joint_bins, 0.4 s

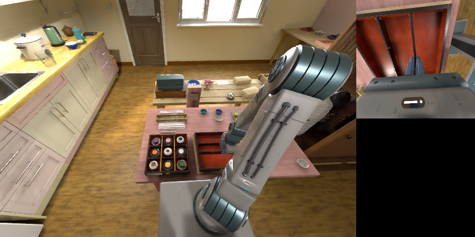R joints 38 26 10 141 -9 14 -109, 336 -140 882, 0 5 -100, -100 2 0, 3. Torso joints 561. Base. Camera 2 146 1570, 66 -4 -75, -5 -100 0

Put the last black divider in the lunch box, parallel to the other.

130 136 125 125 125 123 126 1 128 128 128 128
